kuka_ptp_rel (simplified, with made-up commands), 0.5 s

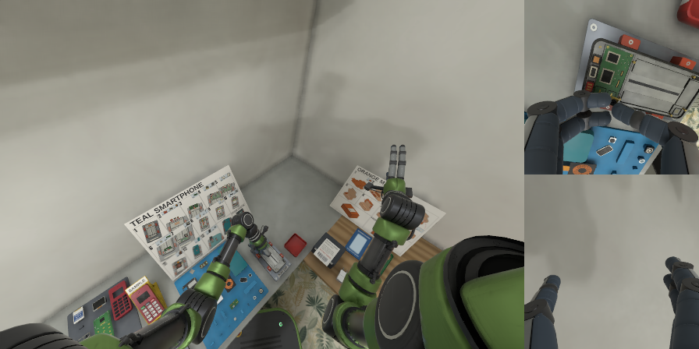R joints 41 0 138 1 -75 -19, 500 -539 1274, 87 -46 20, -3 34 94, 126, tips 0 -75 146, 12 74 147, -12 74 147. L joints -26 11 74 43 -98 75, 423 -44 799, -6 -7 -100, -68 -73 9, 0, tips 0 9 129, 12 -9 131, -12 -7 130. Torso joints 701. Base. Camera 112 -12 1707, 67 -9 -73, -13 -99 0

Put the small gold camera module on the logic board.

L: PTP_REL {A1 -0.06, A2 0.40, A3 -2.39, A4 -0.16, A5 1.49, A6 -1.34}
L: GRIP(0.5)
